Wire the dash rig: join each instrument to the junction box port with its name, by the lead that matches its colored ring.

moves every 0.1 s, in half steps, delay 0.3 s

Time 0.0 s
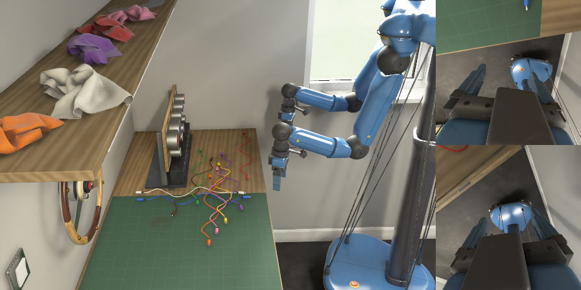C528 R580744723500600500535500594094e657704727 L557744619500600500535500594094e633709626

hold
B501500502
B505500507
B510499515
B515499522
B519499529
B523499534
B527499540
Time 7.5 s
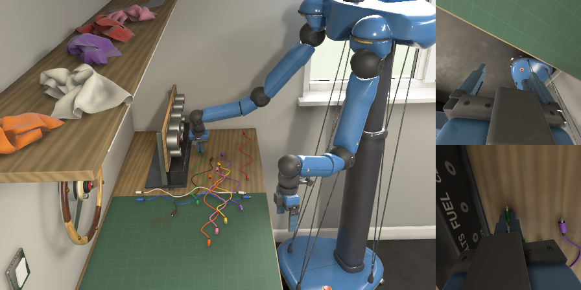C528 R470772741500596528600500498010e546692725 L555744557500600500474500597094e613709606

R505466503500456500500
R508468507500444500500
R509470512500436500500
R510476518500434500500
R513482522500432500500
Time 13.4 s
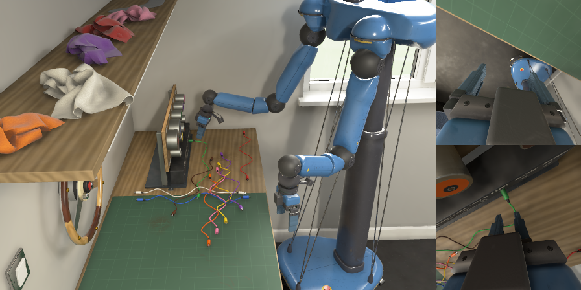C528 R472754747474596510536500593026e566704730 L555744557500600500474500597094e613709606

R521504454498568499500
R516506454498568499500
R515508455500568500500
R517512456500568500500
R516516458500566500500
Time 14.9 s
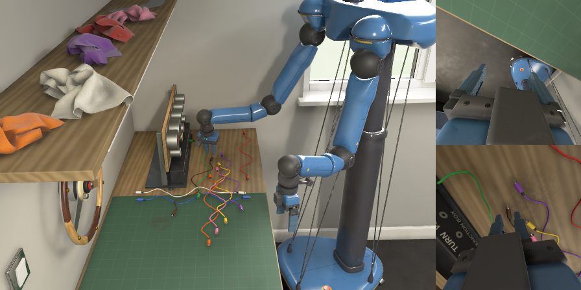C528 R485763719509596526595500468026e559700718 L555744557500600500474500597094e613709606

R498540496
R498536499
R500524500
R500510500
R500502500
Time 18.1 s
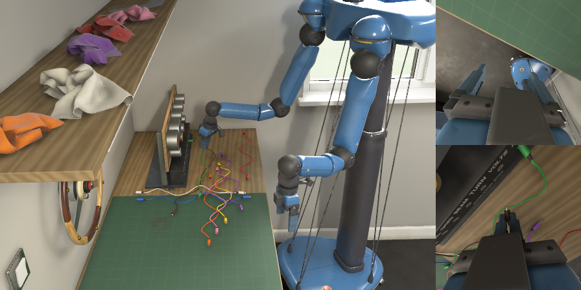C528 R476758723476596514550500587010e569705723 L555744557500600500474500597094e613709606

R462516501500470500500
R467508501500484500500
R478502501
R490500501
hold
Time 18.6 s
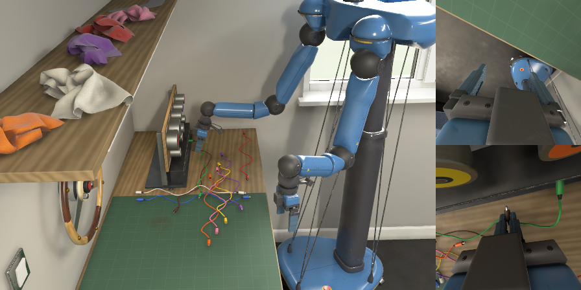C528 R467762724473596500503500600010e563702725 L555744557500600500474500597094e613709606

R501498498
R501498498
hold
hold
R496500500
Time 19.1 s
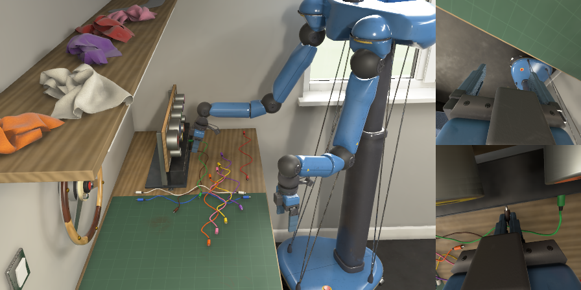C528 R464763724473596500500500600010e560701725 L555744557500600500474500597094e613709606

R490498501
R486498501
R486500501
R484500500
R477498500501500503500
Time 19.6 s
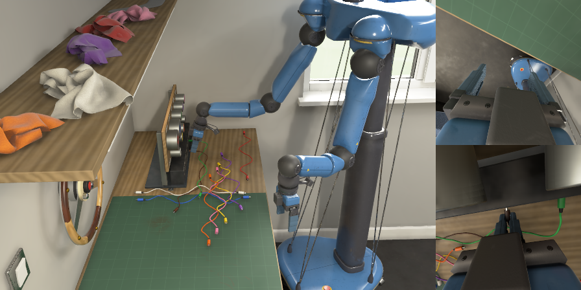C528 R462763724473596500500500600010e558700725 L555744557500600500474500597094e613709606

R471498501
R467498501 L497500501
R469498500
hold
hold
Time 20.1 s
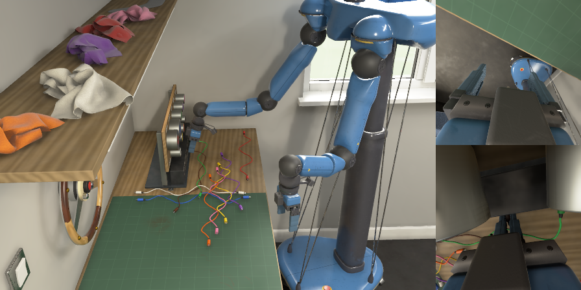C528 R460763724474597500500500600011e554698725 L555744557500600500474500597094e613709606

hold
R490496501
R504496500
R507496500
hold
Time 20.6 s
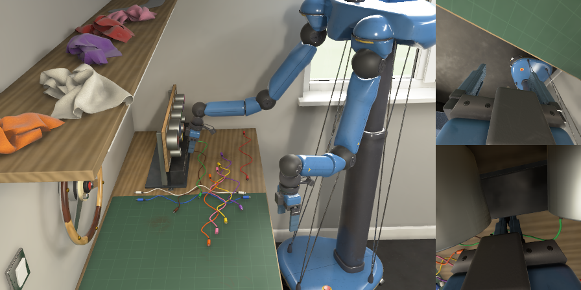C528 R459763724475597500500500600011e552696725 L555744557500600500474500597094e613709606

hold
R505496499500500500516
hold
hold
hold
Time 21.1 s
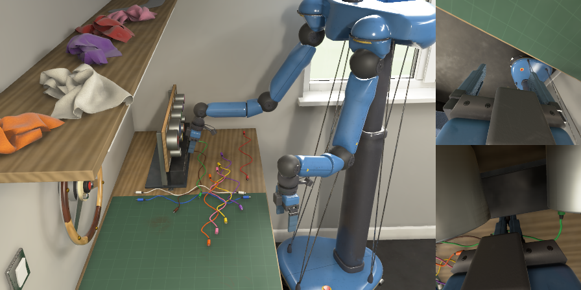C528 R459763724472596500500500600010e556699725 L554744557500600500474500597094e613709606

hold
hold
R502498501
R512486500
R525472497500504500500
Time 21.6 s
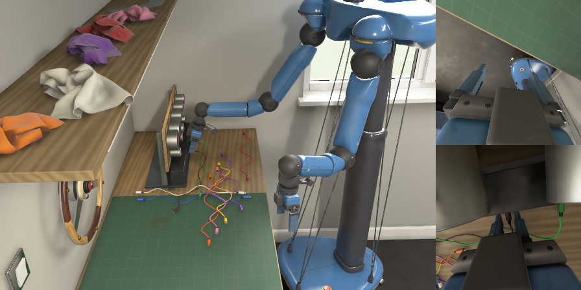C528 R461763724472596500501500600026e556699725 L555744557500600500474500597094e613709606

R544466482500520500500
R555466467500538500500
R552476448500556500500
R544490431500568500500
R534498420500570500500
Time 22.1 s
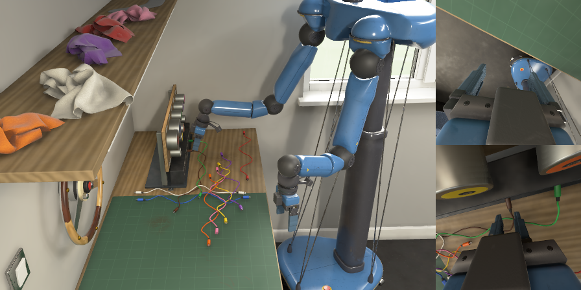C528 R467757722472596503511500599026e562702724 L555744557500600500474500597094e613709606

R526502418500572500500
R523506416498572499500
R521510415498572499500
R519514418498570499500
R519518425500566500500
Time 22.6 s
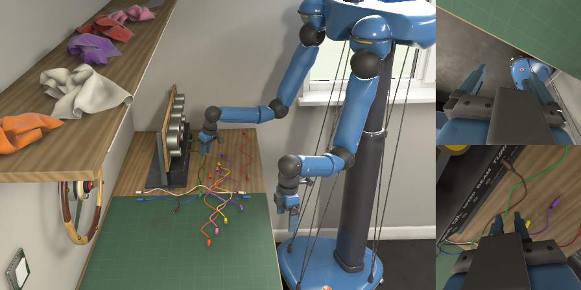C528 R478755701480596519569500572026e567704715 L555744557500600500474500597094e613709606

R519524441500556500500
R515526460497542501500
R510524476497526501500
R507516485500512500500
R506508494500504500500
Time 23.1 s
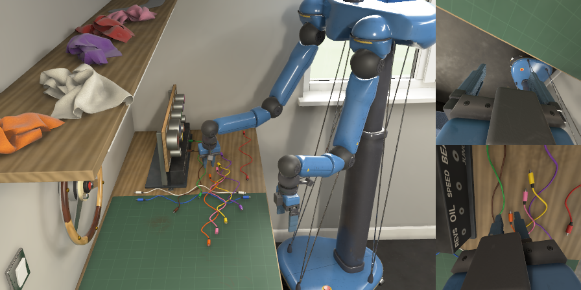C528 R483760682494596528598500521026e558696703 L555744557500600500474500597094e613709606

hold
R500500500
hold
hold
R498516499500502500500
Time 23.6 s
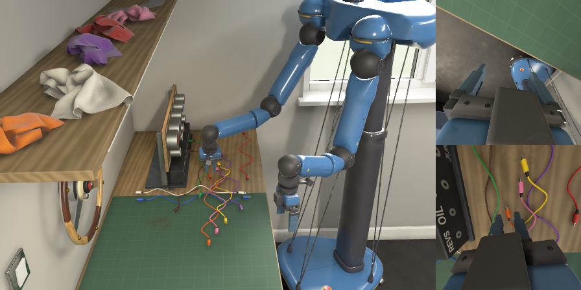C528 R485763679497596528599500512026e556695700 L555744557500600500474500597094e613709606

R497532498500504500500
R498538499
R500536500
R500524500
R500510500
hold
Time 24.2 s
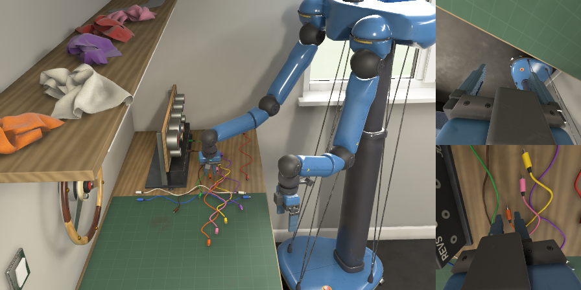C528 R484769678497596528599500510026e554693699 L555744557500600500474500597094e613709606

R500500500
hold
hold
R500500500500500500473
hold
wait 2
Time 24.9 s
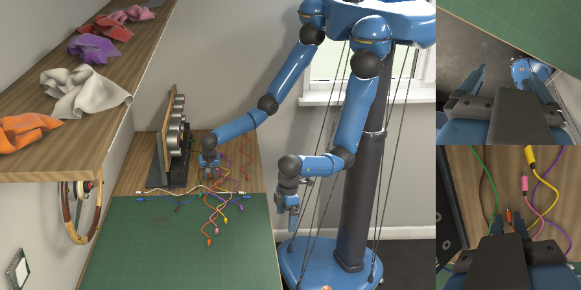C528 R484773678497596528599500510026e552692698 L555744557500600500474500597094e613709606

hold
hold
R500496500
R502480501
R501462505500496500500
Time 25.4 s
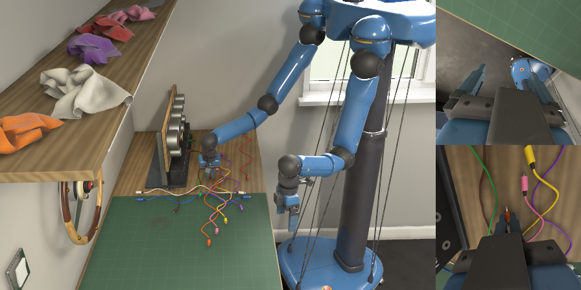C528 R484773678497596528599500510011e552692698 L555744557500600500474500597094e613709606

R500446519500484500500
R498438538500472500500
R496450572500462500500
R494468599500456500500
R492484610501452498500
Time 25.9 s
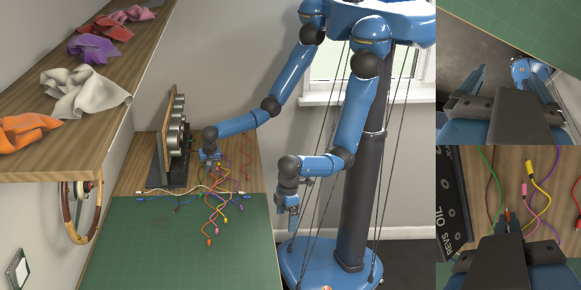C528 R484763681494596527598500519011e556695701 L555744557500600500474500597094e613709606

R491494611503450499500
R491498611502452501500
R491498611502452501500
R492498610502452501500
R492498610502452501500
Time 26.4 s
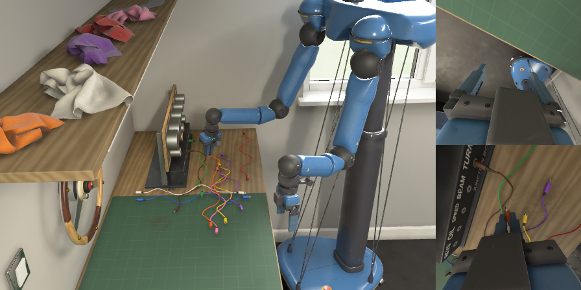C528 R482757709484596522581500559011e567704715 L555744557500600500474500597094e613709606

R492496610500452500500
R492496610500452500500
R491500609503452499500
R486502606503452499500
R471510595502454501500
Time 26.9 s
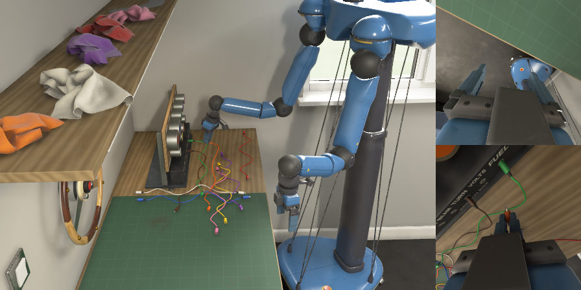C528 R479756739475596512546501589011e573707726 L555744557500600500474500597094e613709606

R457522575502458501500
R448526541500470500500
R446522512500482500500
R460512501
R476502497
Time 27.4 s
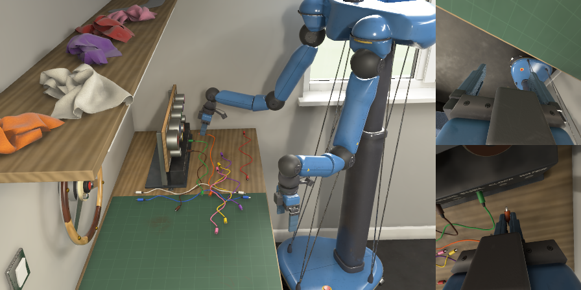C528 R472760764472596501506500600011e565703737 L555744557500600500474500597094e613709606

hold
hold
hold
R500500500
hold
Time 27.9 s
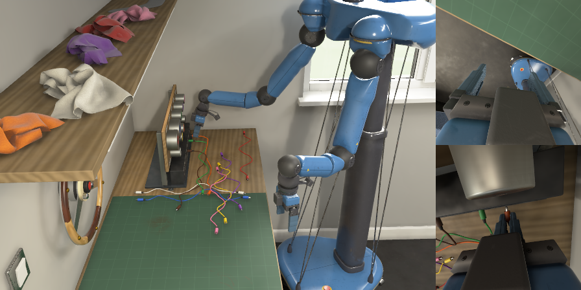C528 R464762765472596500501500600011e556697740 L555744557500600500474500597094e613709606

hold
hold
R496500500
R490500501
R486500501
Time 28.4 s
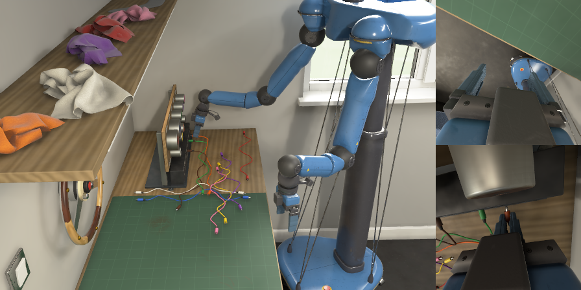C528 R464762765472596500501500600011e556697740 L555744557500600500474500597094e613709606

R484500500
R481498500
R477498500
R471498501
R464498502
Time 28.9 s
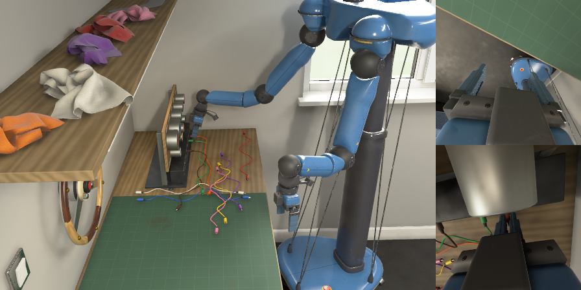C528 R462763765473596500501500600011e553695741 L555744557500600500474500597094e613709606

R468498502
hold
hold
hold
R490500501
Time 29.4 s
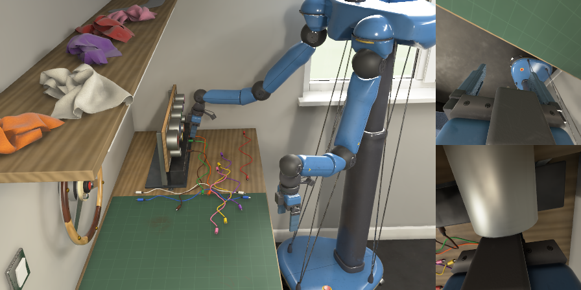C528 R460763765475597500501501600011e548692742 L556744557500600500474500597094e613709606

R504500500
R505500499
R505500499
hold
hold
R502498501500500500500 B500500500
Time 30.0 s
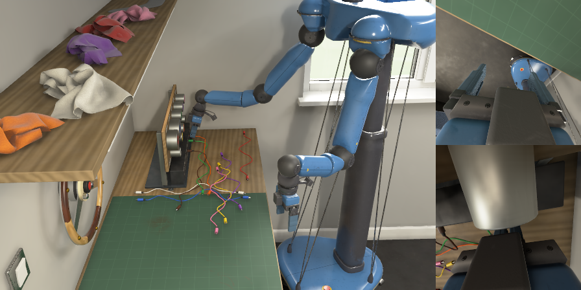C528 R460763765472596500501500600011e552695741 L554744557500600500474500597094e613709606

hold
hold
hold
R501498498500500500516
hold
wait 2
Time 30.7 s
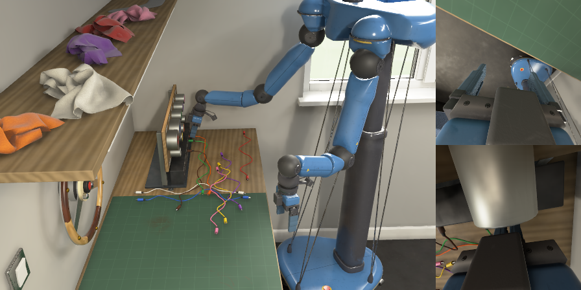C528 R460763765472596500501500600011e552695741 L555744557500600500474500597094e613709606

hold
hold
R502500501
R513490501
R527476498
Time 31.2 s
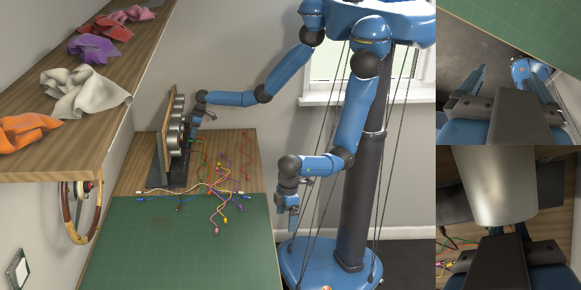C528 R460762765472596500501500600027e552695741 L555744557500600500474500597094e613709606

R542468481500510500500
R551464461500526500500
R555474435500542500500
R553486413500554500500
R546496400499560497500
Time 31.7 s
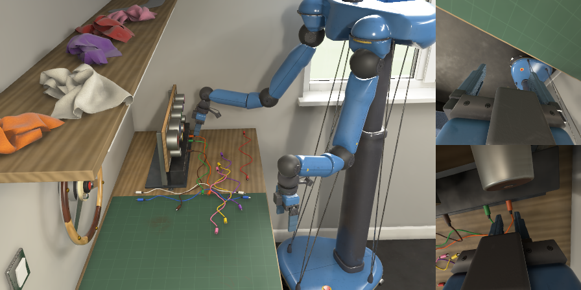C528 R467757762472596502507500600027e558699739 L554744557500600500474500597094e613709606

R538500394498560499500
R532504393500560500500
R530506392500560500500
R530506392498562499500
R530506392498562499500
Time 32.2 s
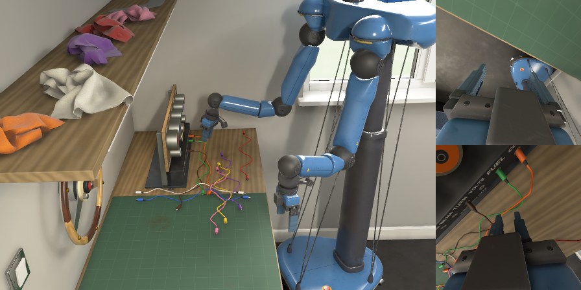C528 R480754736477596516556500583027e572706727 L555744557500600500474500597094e613709606

R528510395500560500500
R529518401500558500500
R530526420497550501500
R525530443497538501500
R517526464498524499500
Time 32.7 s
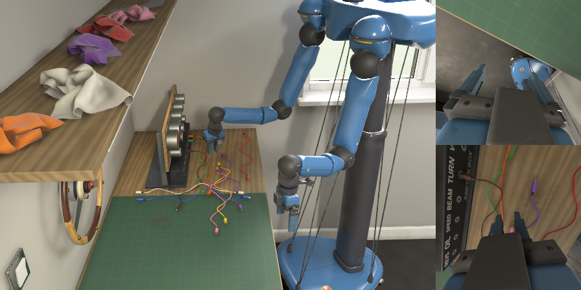C528 R487756709488596526590500544027e571705716 L555744557500600500474500597094e613709606

R510518480498512499500
R504510493
R503502499
hold
hold
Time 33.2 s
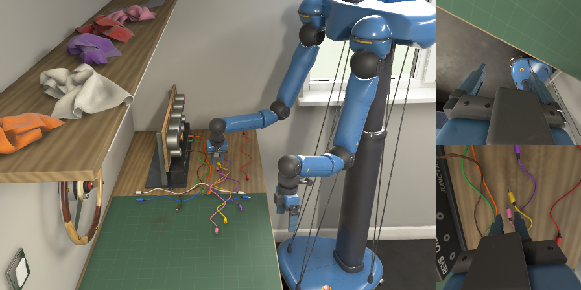C528 R493763695497596528599500513027e568704710 L555744557500600500474500597094e613709606

R500516500500500500490
R500532500500502500500
R500536500
R498534499
R498522499
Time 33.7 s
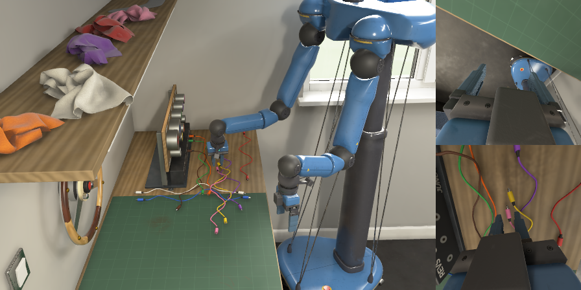C528 R493765694497596527599500513027e568704711 L555744557500600500474500597094e613709606

R500510500
hold
hold
hold
R500500500500500500483
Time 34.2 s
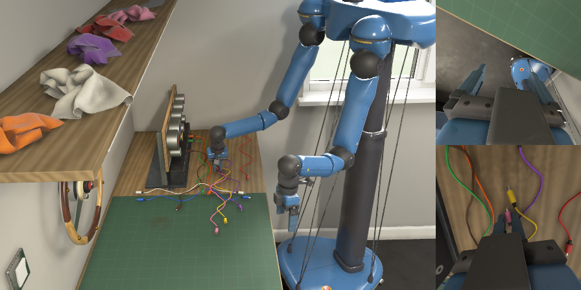C528 R493772694497596527599500512017e567703710 L555744557500600500474500597094e613709606

hold
hold
hold
hold
hold
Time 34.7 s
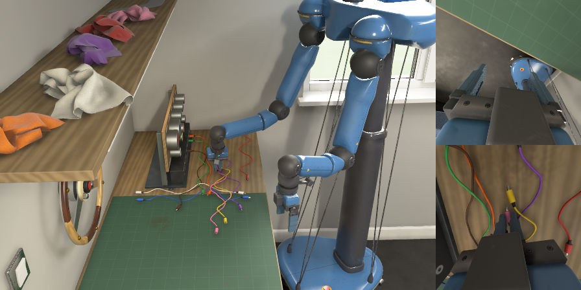C528 R493772694497596527599500512011e567703710 L555744557500600500474500597094e613709606

R499482502
R500462504499496502500
R504448524500480500500
R507444546501464498500
R511456574500450500500
R514474597502440501500
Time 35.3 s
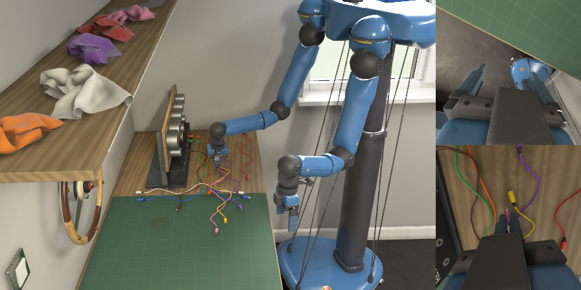C528 R493767695495596527599500516011e568704711 L554744557500600500474500597094e613709606

R514488609502438501500
R508498610500438500500
R498500608503436499500
R481498601503436499500
R447494569502436501500
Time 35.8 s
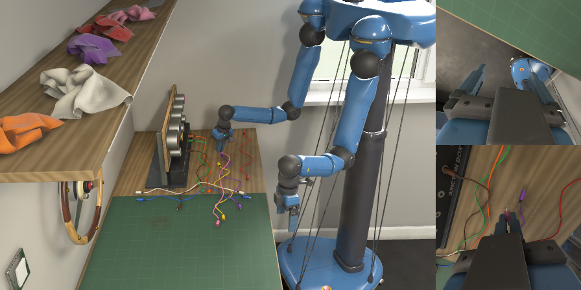C528 R496758719482596520578501563011e583709721 L555744557500600500474500597094e613709606

R415492533502436501500
R401500510503438499500
R402514500500442500500
R419522498500458500500
R440522499500478500500
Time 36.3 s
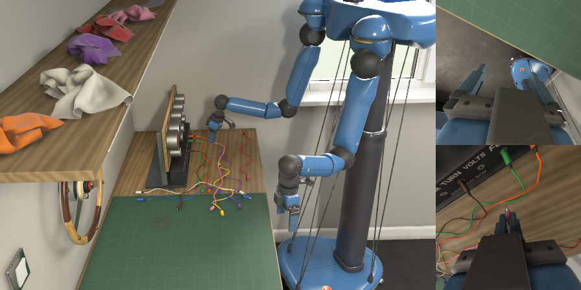C528 R482757738473596508527500596011e580709727 L555744557500600500474500597094e613709606

R463512499499492502500
R479502499
R491498499
hold
hold
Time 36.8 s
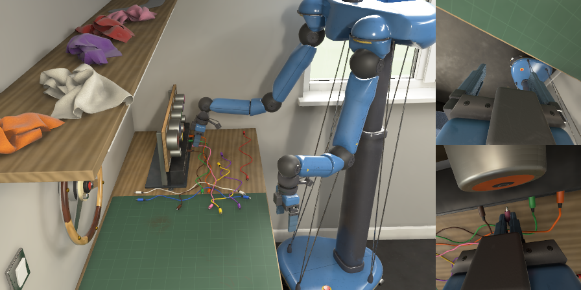C528 R465762738473596500501500600011e561701730 L554744557500600500474500597094e613709606

R494500499
R487500499
R484500500
R487500499
R491498499502498501500
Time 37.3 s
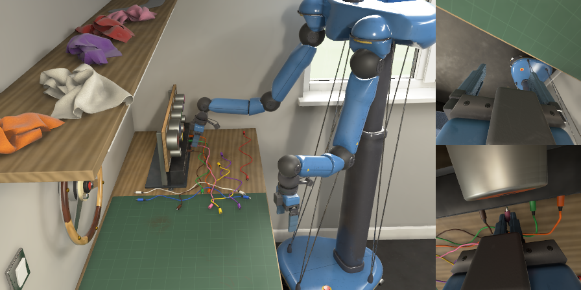C528 R463762738472596500501500600011e559701730 L555744557500600500474500597094e613709606

hold
R493498500
R493498500499500502500
hold
hold
R486498501
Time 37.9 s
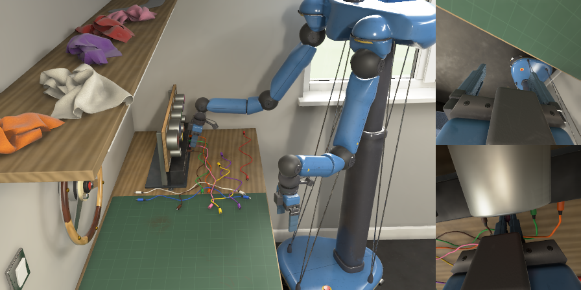C528 R461762738473596500500500600011e556699730 L555744557500600500474500597094e613709606

R477498500
R467498501
R463498499
R465494500
R469494500
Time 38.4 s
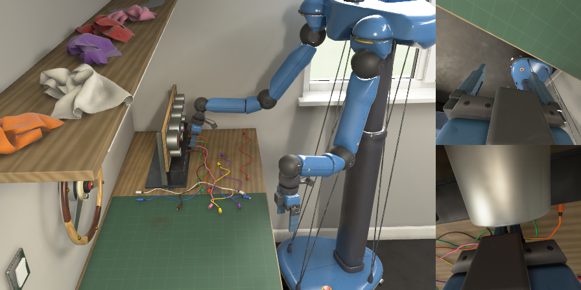C528 R461762738475597500500500600011e554698730 L555744557500600500474500597094e613709606

hold
hold
R468494499
R465494500
R468496499
hold
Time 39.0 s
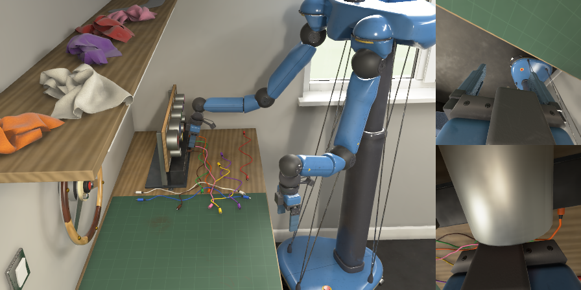C528 R459763738476597500500500600011e551696730 L555744557500600500474500597094e613709606

hold
hold
R484496500
R498496499
R501496498
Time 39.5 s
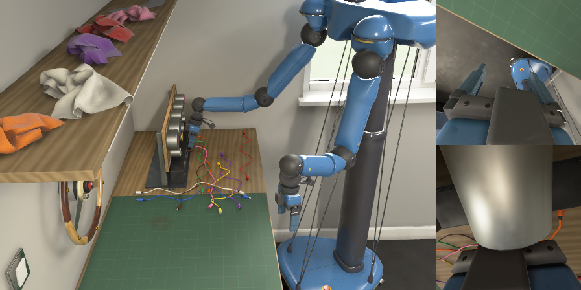C528 R459763738476597500501500600011e550695730 L556744557500600500474500597094e613709606

hold
hold
R498496499501500503511
hold
R499496497
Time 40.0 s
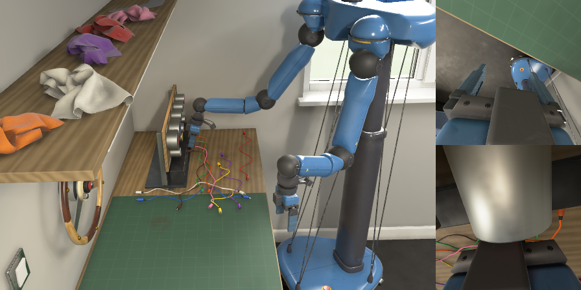C528 R459763738473596500501500600011e554698730 L554744557500600500474500597094e612709606

hold
hold
hold
hold
R504502500
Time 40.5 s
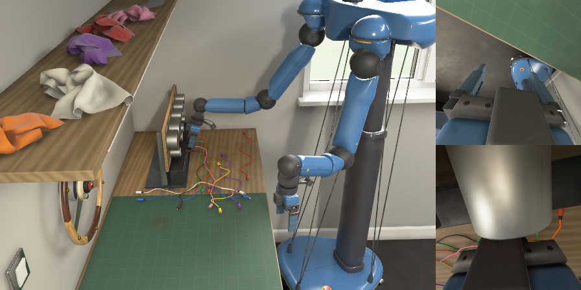C528 R459762738473596501501500600022e554698730 L554744557500600500474500597094e613709606

R511504502
R520506502
R525508501
R523506500
R522506499
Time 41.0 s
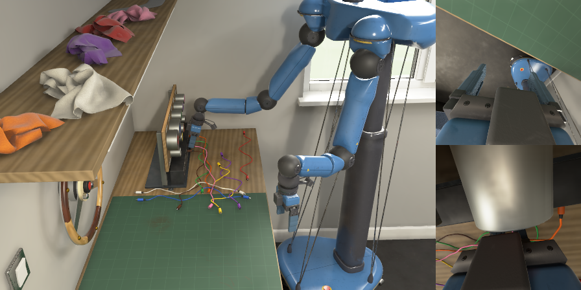C528 R460762738472596500501500600022e555698730 L555744557500600500474500597094e613709606

R514506499
R509504501
R504502500
hold
hold
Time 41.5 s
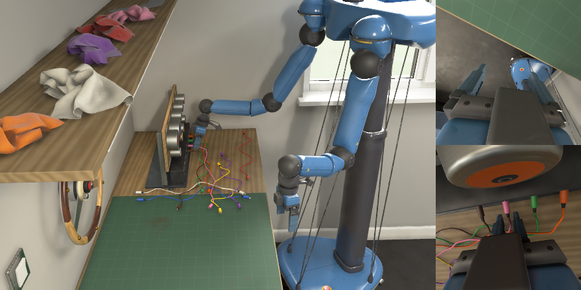C528 R466764738472596500501500600022e561702729 L555744557500600500474500597094e613709606

R500498500
R500496500
hold
hold
hold
R500500500500500500478
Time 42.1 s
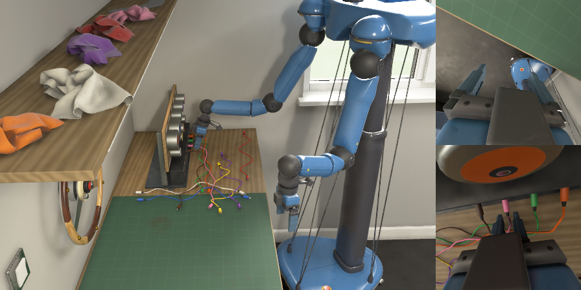C528 R466764738472596500501500600022e562702729 L555744557500600500474500597094e613709606

hold
hold
hold
hold
hold
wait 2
